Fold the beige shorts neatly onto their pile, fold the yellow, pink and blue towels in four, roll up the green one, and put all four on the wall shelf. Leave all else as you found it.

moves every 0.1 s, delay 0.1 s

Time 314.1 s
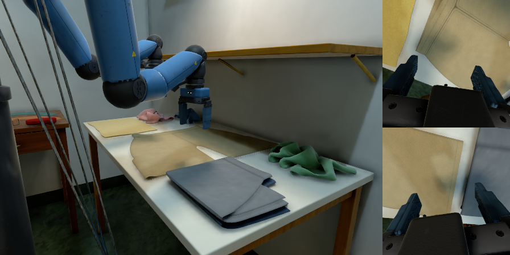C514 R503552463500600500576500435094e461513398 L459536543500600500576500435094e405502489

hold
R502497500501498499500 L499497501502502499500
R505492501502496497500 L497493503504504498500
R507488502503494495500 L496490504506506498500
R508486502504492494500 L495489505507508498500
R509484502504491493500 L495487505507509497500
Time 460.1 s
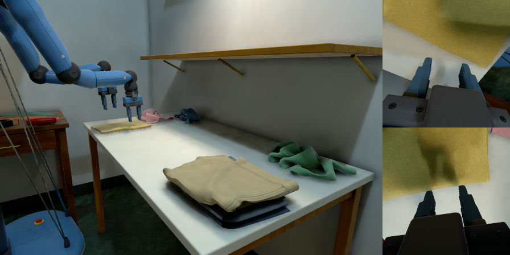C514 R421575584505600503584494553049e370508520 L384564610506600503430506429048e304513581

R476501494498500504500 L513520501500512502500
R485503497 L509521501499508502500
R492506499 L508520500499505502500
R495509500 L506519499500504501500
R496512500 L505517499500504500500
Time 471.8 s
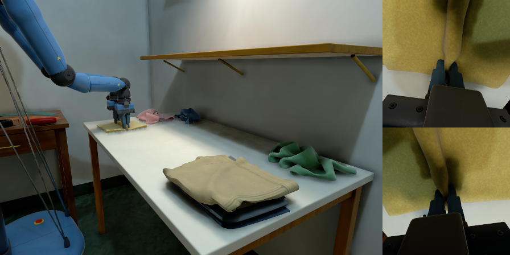C514 R411584582500600500584500554010e366511518 L391584610500600500416500446009e318506585

R501483500 L499483501500500501500
R501483500 L500483501
R500485500500501500500 L500486502
R500488500 L500489502
R501494500 L499494501
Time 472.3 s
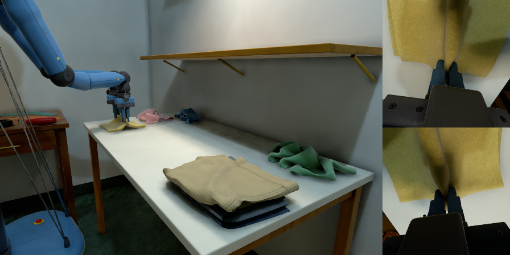C514 R411576582500600500584500554010e365511517 L391576611500600500416500446009e317507585

R501498500
L499500500
hold
R500499500 L500499501
R500493501500500498500 L500493502501500499500
R500487501501500497500 L500487502502500497500
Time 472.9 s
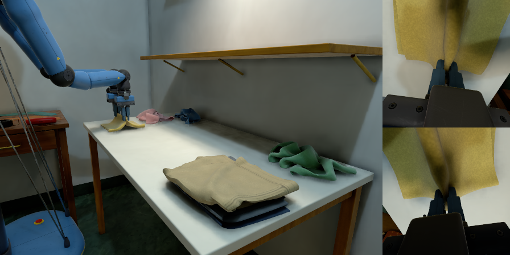C514 R411574582500600500585500553010e365511517 L391574611500600500416499446009e317507585

R499483502502501496500 L499483503503500496500
R498481503503501495500 L499480504503500496500
R498480504503500495500 L499479505503500496500
R498479505503500495500 L499479507504500495500
R498480506504500494500 L499481508504500494500
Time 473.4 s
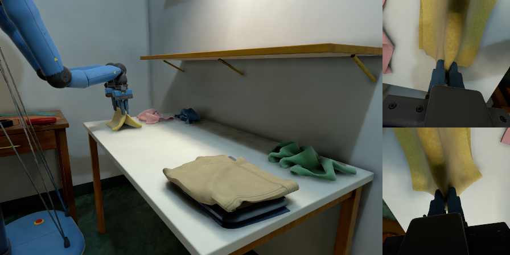C514 R411565584507600504584492553010e363512515 L391564613507600504416508447009e312509583

R497483507504500493500 L499483509504500494500
R497487509504500493500 L498486510505500494500
R497490510504500493500 L497490510505500493500
R496492511505500492500 L497492512505500492500
R496493513505500491500 L497494513505500492500
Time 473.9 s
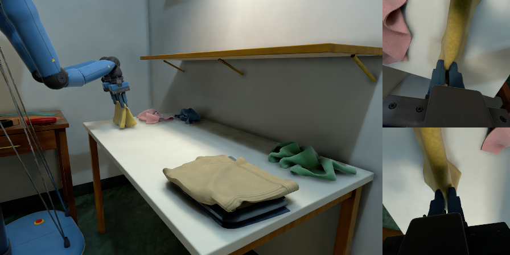C514 R409556588519598511583478552010e359513513 L390556618518598512417522448009e306512582

R495494514505500492500 L496494515505500492500
R495495515506500492500 L495495516506500492500
R495495516506500492500 L495495517506500492500
R495496517505500492500 L495495517505500492500
R496496518505500492500 L495497517504500493500
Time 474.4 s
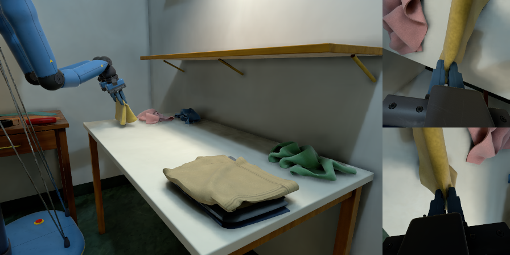C514 R407553596533592520578461549010e356514512 L388553626533592521422539451009e298515581

R496497518505500493500 L495497517505500494500
R495498516504500494500 L494498516505499494500
R495498515504500494500 L495498515504500494500
R496498514504500494500 L495498514503500495500
R496498512503500495500 L495498512503500496500
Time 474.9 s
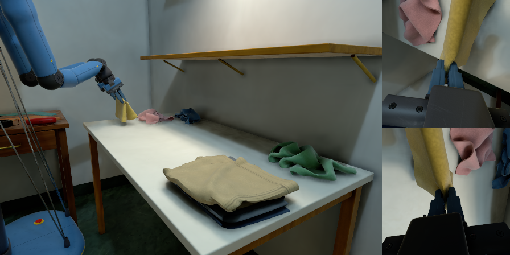C514 R404552606544586527572448546010e354514515 L386551635544586528428552454009e292516580

R497499507 L497499507
L499499502501500499500
hold
L500500500
hold
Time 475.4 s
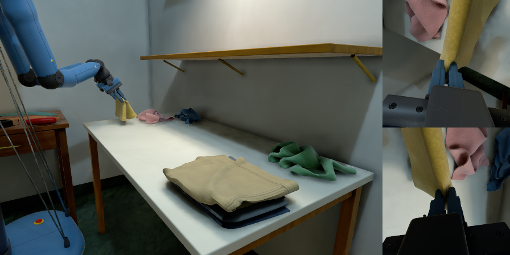C514 R403551609547583529570444544009e353513516 L384551639547583530430556456009e290516579

hold
hold
hold
hold
hold
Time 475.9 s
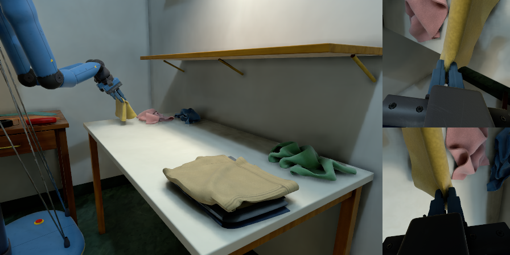C514 R403551609547583529570444544009e353513516 L384551639547583530430556456009e290516579

hold
hold
hold
hold
hold
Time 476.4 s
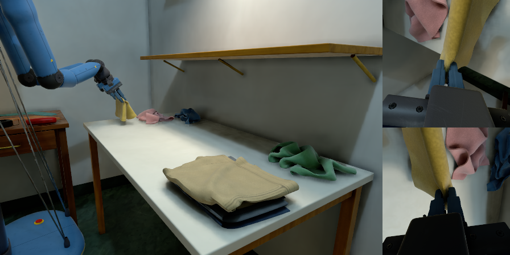C514 R403551609547583529570445544009e353513516 L384551639547583530430556456009e290516579

hold
hold
hold
hold
hold
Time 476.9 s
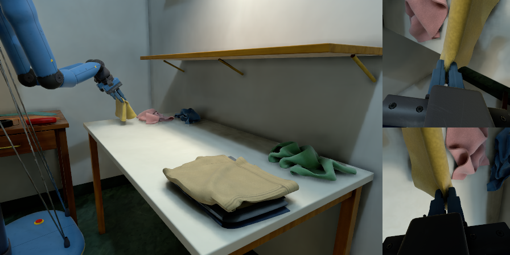C514 R403551609547583529570445544009e353513516 L384551639547583530430556456009e290516579

hold
hold
R498501498501500498500 L497501498501500499500
R495503496502500497500 L494503496501500497500
R493504494502500496500 L492505495502500497500
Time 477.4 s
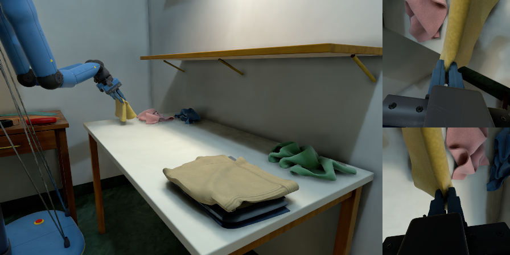C514 R403552609548582530570443544009e353514515 L384552638548582530430557456009e289517579

R491504494502500496500 L491505494502500497500
R491505493503500496500 L491506494502499496500
R491506493503500496500 L491507494502499496500
R491508493503500496500 L490508494503500496500
R491508494503500496500 L490508494503500496500
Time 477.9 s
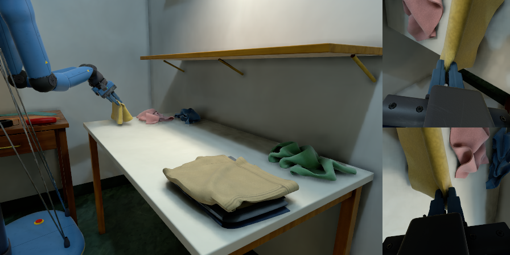C514 R398555606553578533566438542009e350516509 L379555635552579533434562457009e281518574

R490509493502500496500 L489508493502500496500
R489509493502500496500 L489509493502500497500
R488510492502500496500 L488510493503500497500
R489510492503500496500 L488511493503500496500
R489511492503500496500 L488511492502500496500
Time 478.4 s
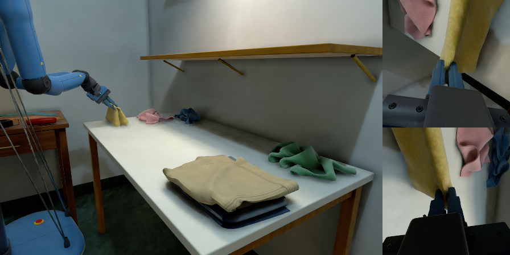C514 R392560602558573537561431539009e347517502 L373560631558573537439569461009e272518568

R489511492503500496500 L488512492502500496500
R489512492502500496500 L489512493503500496500
R489512493502500496500 L489512493503500496500
R489513493502500496500 L488512493502500497500
R489513492502500496500 L488512493502500497500
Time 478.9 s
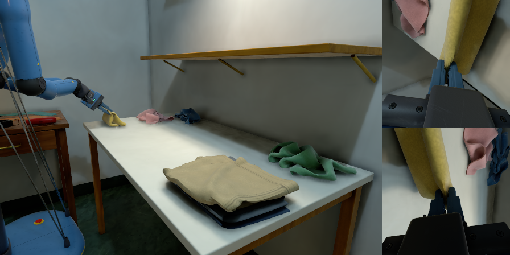C514 R386567598563567540556426536009e345518495 L367567627563567540444574464008e263517562

R489512492502500496500 L489512493502500497500
R489512492502500497500 L489513493502500497500
R490512493502500497500 L489512493502500497500
R491512494502500497500 L490511493502499497500
R491511494502500497500 L491510494502499497500
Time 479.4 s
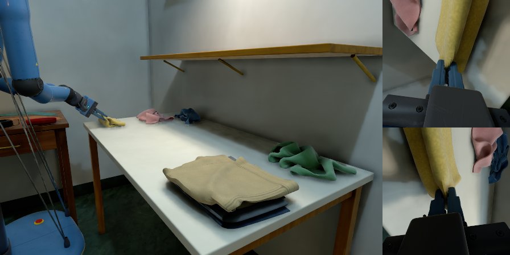C514 R380574594567561542552421533009e345518492 L361574623567562542448579467008e257516558

R492510494502500497500 L491510495502500498500
R492509494 L492509495502500498500
R493508495501500498500 L492508495501500498500
R494507496501500497500 L493507496501500498500
R494506496502500498500 L494507497
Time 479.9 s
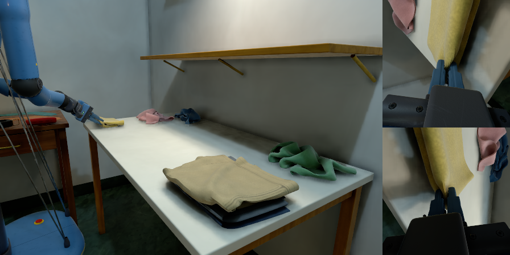C514 R375579591569558544548418531009e344518491 L356579621569558544451581469008e253515556

R495506496501500498500 L495506497501500499500
R496505497501500498500 L495505497501500498500
L496503498501500499500
R499500499
hold
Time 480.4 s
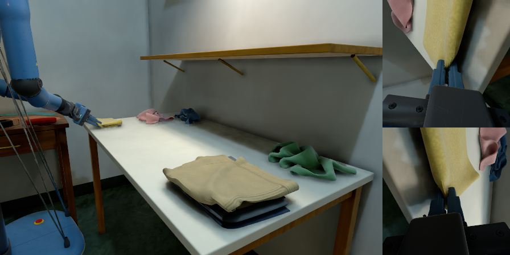C514 R373582590570555545547417530009e344518491 L354581619570556544453583470008e251514555

hold
R500498500500501500510 L500498500500500500510
R500496500500501500509 L500495500
R500495500 L500495500
R500495499500500499519 L500496500500500500519
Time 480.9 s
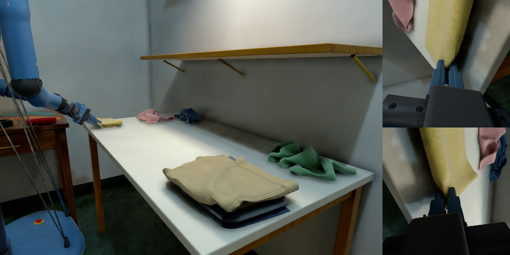C514 R373581590570556544547417530009e344518491 L354580619570556544453583470017e251514555

R500496500 L500496500
R500498500500500500512
R501499500
R502499498 L500499500500500500503
R501499495500500501500 L499499500
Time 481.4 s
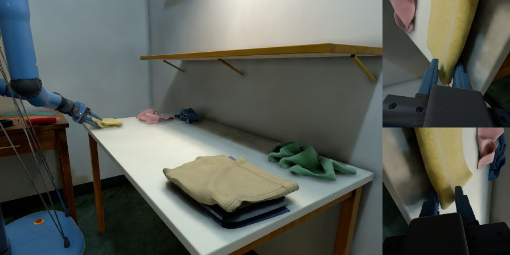C514 R373579589570556544547417530030e344518490 L354579619570556544453583470030e250514555

R501499492500500502500 L497498498
R501497488499501503500 L492495495
R499495484499501503500 L488493492
R498493483499501504500 L487491491
R498493482499501504500 L488490492500500500503
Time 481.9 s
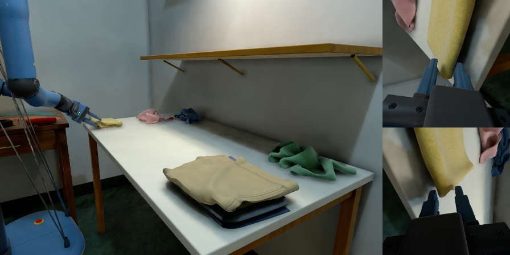C514 R373578583568560543551420530030e345518484 L350577617570556544453583470030e247512553

R500493484499501504500 L492490495498499501500
R501492486498501504504 L496491497496497502505
R503492489499504506500 L498492499494494503500
R504493491500507508507 L498493500492492504503
R503492492500508509500 L498492500490491504500
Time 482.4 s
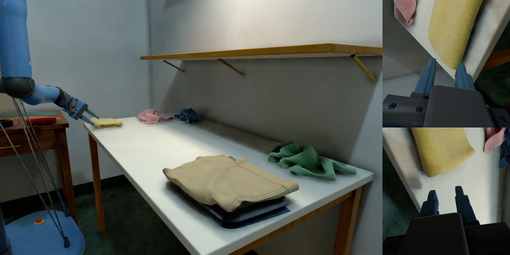C514 R374574575564567538561426529037e346517476 L346572615565562544452579461038e242510551

R503492492499508509503 L499491500490491505503
R503491492500509509500 L499490499490492505500
R504491493500509510500 L500490499490492505500
R504491493500509510500 L500491498491492505500
R503490493500509510505 L500490498491492505505
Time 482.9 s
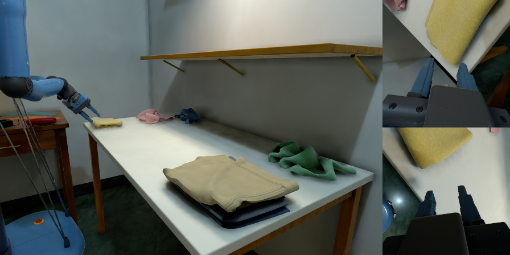C514 R375569571556578529577439518040e345517474 L346567614552575541454565440041e244512554

R503489493499509510500 L500490499490492504500
R503488494499509509503 L500490499490492504503
R503488495500509509500 L501489498490492505500
R503488496500508510503 L501489498490492505500
R503487496500508510500 L502488499491491505500
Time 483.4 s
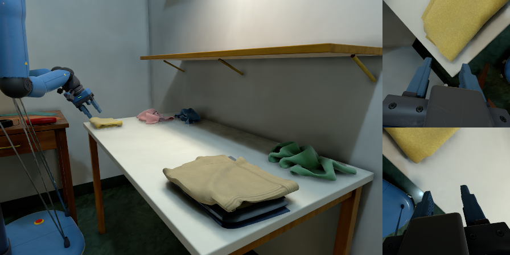C514 R377563568544587520589454504051e344518476 L346561613539586533459549423049e251514558

R504486496500509509503 L502488498490491505505
R504486497500509509500 L502487498490492505500
R503486498499509510503 L502487499490492505503
R503485499499509510500 L503487499490492505500
R503484500500509510500 L504486498490492505500
